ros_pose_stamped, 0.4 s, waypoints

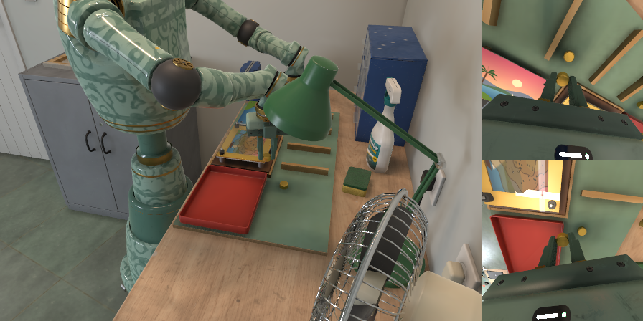R 427 -133 987, -1 1 -100, 94 33 -1, 23. L 452 154 965, 0 -1 -100, 33 -94 1, 24. Base. Camera 584 -968 1534, -22 80 -56, 97 26 -1
right_pose: {position: {x: 0.4272, y: -0.1334, z: 0.9873}, orientation: {x: -0.579, y: -0.815, z: 0.000, w: 0.008}}
right_gripper: {position: 0.0233}
left_pose: {position: {x: 0.4517, y: 0.1540, z: 0.9651}, orientation: {x: 0.986, y: 0.169, z: 0.001, w: 0.005}}
left_gripper: {position: 0.0236}
base: {forward: 0.0000, left: 0.0000, turn_left: 0.000}

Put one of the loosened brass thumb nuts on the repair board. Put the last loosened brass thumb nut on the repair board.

right_pose: {position: {x: 0.4517, y: -0.1422, z: 0.9628}, orientation: {x: -0.887, y: -0.463, z: 0.003, w: 0.008}}
right_gripper: {position: 0.0132}
left_pose: {position: {x: 0.4529, y: 0.1554, z: 0.9320}, orientation: {x: 0.998, y: 0.064, z: 0.004, w: 0.003}}
left_gripper: {position: 0.0134}
base: {forward: -0.0001, left: 0.0000, turn_left: 0.000}
